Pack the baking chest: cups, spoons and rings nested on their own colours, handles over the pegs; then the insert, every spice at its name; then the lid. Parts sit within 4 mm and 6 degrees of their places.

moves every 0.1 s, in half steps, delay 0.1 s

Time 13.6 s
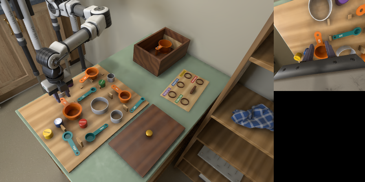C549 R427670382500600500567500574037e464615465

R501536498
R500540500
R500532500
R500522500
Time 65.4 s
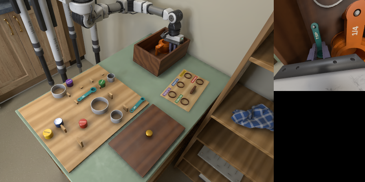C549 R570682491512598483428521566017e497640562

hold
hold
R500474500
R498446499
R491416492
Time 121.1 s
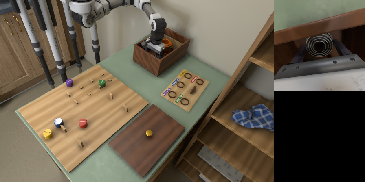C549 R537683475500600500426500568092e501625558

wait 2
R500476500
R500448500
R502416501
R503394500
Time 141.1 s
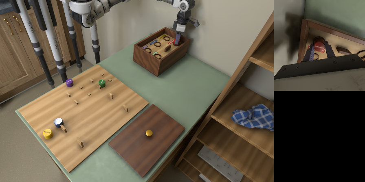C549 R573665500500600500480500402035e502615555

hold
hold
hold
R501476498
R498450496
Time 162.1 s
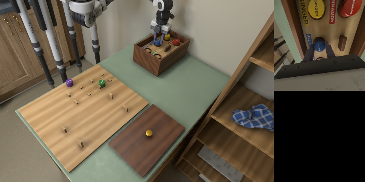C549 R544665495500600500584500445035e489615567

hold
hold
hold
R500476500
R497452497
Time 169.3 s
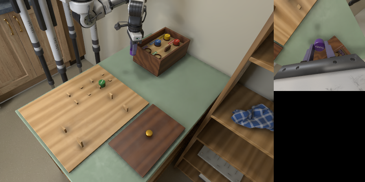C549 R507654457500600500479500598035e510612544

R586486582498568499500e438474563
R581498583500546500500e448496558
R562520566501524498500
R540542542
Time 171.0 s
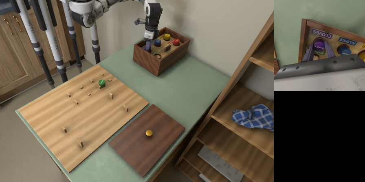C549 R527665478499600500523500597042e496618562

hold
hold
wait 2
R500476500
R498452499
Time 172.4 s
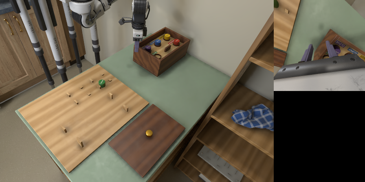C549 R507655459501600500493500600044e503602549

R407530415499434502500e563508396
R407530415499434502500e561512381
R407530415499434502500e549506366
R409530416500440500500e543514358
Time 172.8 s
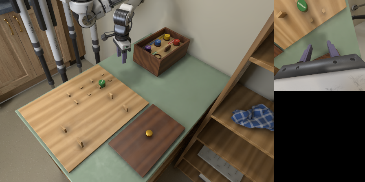C549 R490660444500600500452500588050e515600527

R413534420500456500500e531510360
R422538428499472502500e513502371
R445538450499486502500e501502406
R468536473
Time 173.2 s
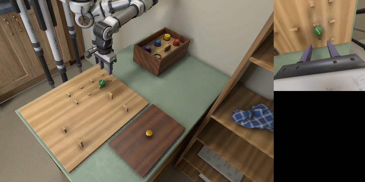C549 R469668424500600501422500563050e521601498

R488524490
R497508497
hold
hold
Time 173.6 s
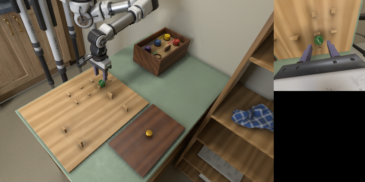C549 R465673421500600500421500561050e521602491

R501524498
R503546497
R501550498
R501538498
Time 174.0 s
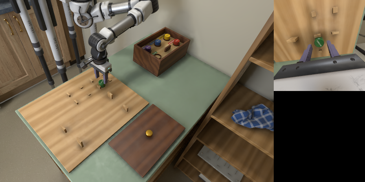C549 R465678420500600500421500561050e522604490

R500526500
R500518500
hold
hold
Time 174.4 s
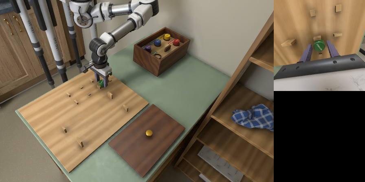C549 R465684420500600500421500561050e522607488

hold
R500500500500500500482
hold
hold
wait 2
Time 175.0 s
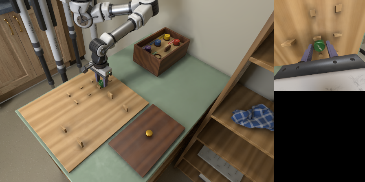C549 R465684420500600500421500561037e522607488

hold
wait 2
R500476500
R503450500
R515426507
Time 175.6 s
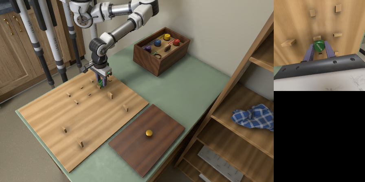C549 R465684420500600500421500561035e522606488

R530416518
R559422535500506500500
R586436550500512500500
R604452560500518500500
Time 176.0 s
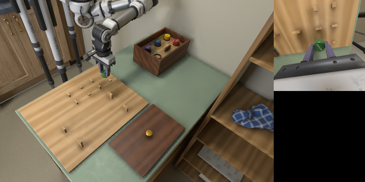C549 R472666424500600500422500563035e521601500

R610464563501522498500
R611472564501524498500
R613476565501526498500
R614478567501526498500
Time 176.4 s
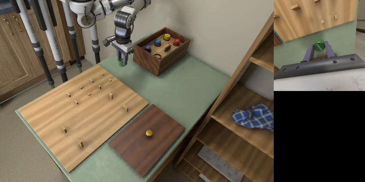C549 R494657437499600499432500574035e517606525

R614478564501524498500
R614478564501524498500e468496559
R614480567501524498500e467488551
R611488564500518497500e475500542
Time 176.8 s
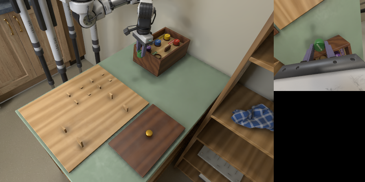C549 R518653451499600500447500585035e512610540

R604502560501512498500e477488530
R580526545501506498500e483490520
R550544527e493510515
R524548512
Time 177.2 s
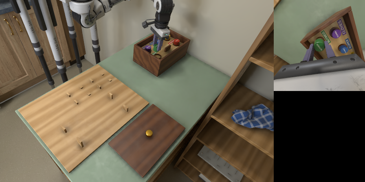C549 R539653464500600500455500590035e507608547

R507540504
R500524500
hold
hold
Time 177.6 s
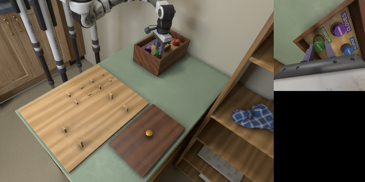C549 R542661466500600500456500590035e507612548

hold
R497510497
R495520496
R498522496
R500518497500498500510
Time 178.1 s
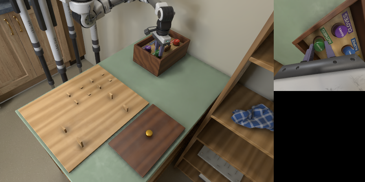C549 R541663465500600500455500590035e507613548

R500510500500498500509
hold
hold
hold
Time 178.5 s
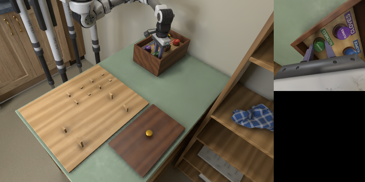C549 R541665465500600500455500589042e507614548

hold
hold
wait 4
R500476500
R501452496
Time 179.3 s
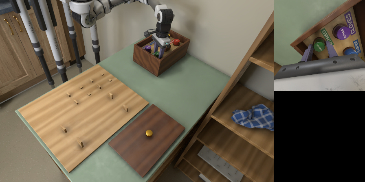C549 R541665465500600500455500589044e507614548

R497438479
R494442452500502500500
R490460417500508500500
R486482390500516500508
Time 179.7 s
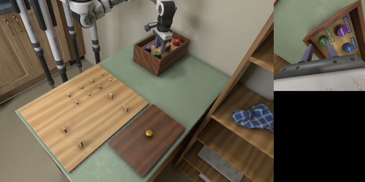C549 R541654460500600500455500589044e509608544

R484502375500526500500
R482514371500532500500
R480520370500538500500
R482522371500540500500
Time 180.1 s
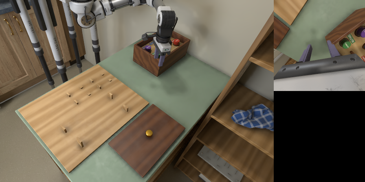C549 R537654432500600500474500597052e518607523

R483522369498540499500
R483524369498540499500
R483522369498542499500
R482522371498542499500
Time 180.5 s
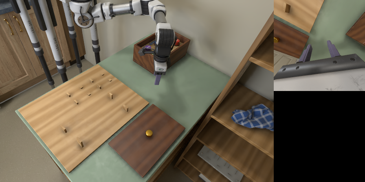C549 R533658404500600500504500600052e523610497

R485522371498540499500
R485524371500540500500
R485524371500536500500
R485524371498532499500
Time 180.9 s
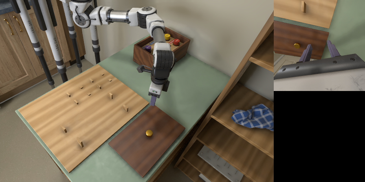C549 R529663376499600501533500594052e520613469

R486524375497524497500
R487530386498514499500
R491536418498506499500
R497536455
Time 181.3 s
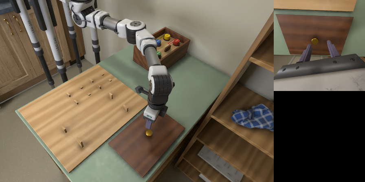C549 R526669352499600501546500589052e506618441

R502522483
R502508494
hold
hold
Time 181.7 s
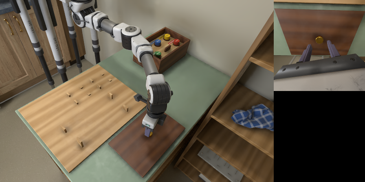C549 R525673348499600500547500588052e501621435

R500518503
R499536504500498500500
R499548504
R499548502
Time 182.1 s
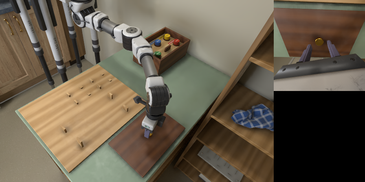C549 R525678348500600500546500589052e502623435

R499538502
R500526500
R500516500
R500510500
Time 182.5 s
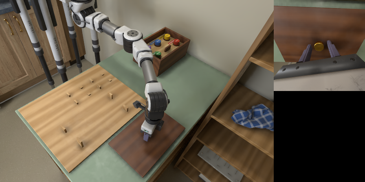C549 R525685348500600500546500589052e503627436

hold
hold
R500500500500500500471
hold
hold
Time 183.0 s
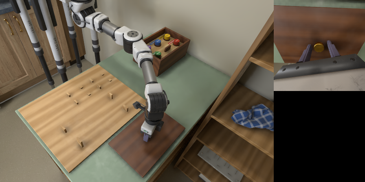C549 R525686348500600500546500589052e503627436

hold
hold
hold
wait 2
R500474500
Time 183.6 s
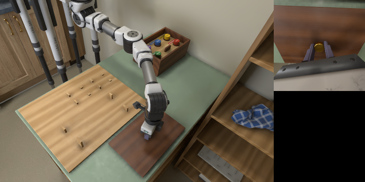C549 R525686348500600500546500589031e503627436

R500446500
R501406498
R500378500
R502368504
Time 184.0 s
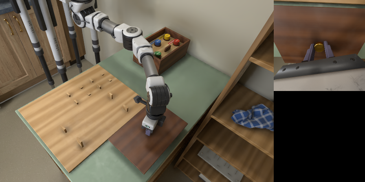C549 R525673348499600500546500589031e502622436

R503374515
R506390536
R513406561
R518428592
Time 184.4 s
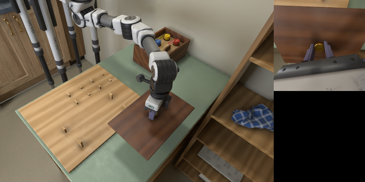C549 R526650352500600500546500589031e501610437

R521446613
R522464627
R524478632500500500500
R524490634
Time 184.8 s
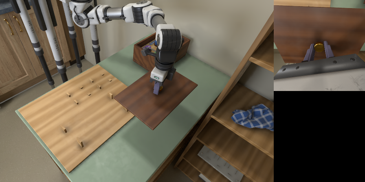C549 R531638377500600499546500589031e514603460

R523498636
R524504637501500498500
R524508637
R524510634
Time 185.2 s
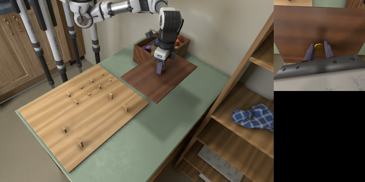C549 R536638405502600499546500589031e521602489

R524510634500500500500
R524510634
R524510634498500499500e472510624
R526510636e457494624
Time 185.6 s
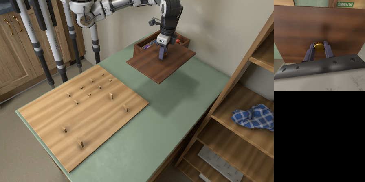C549 R541640433503600499547500588031e520604516

R526508636e448494619
R524508634501500498500e447506608
R524508632
R524508632
